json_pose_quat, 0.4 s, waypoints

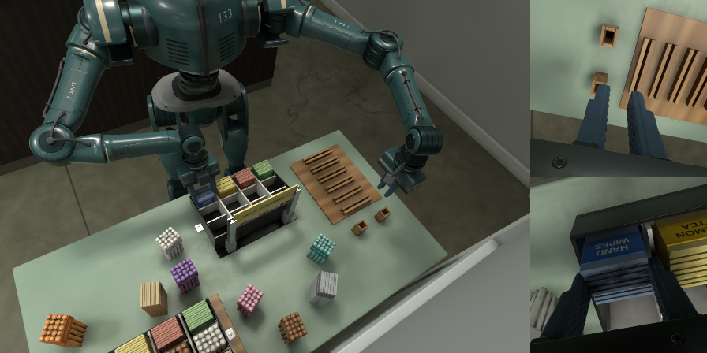R 364 -69 85, 23 5 -97, -21 98 0, 52. L 559 400 221, 0 0 -100, -98 -21 0, 18. Base. Camera 865 -137 957, -49 26 -83, 32 94 10
{"right": {"position": [0.364, -0.069, 0.085], "rotation": [0.120, -0.106, 0.987, 0.013], "gripper": 0.052}, "left": {"position": [0.559, 0.400, 0.221], "rotation": [0.000, -0.778, 0.628, 0.000], "gripper": 0.018}, "base": [0.000, 0.000, 0.000]}

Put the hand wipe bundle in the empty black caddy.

{"right": {"gripper": 0.067}, "left": {"rotation": [-0.001, -0.779, 0.628, 0.000]}}
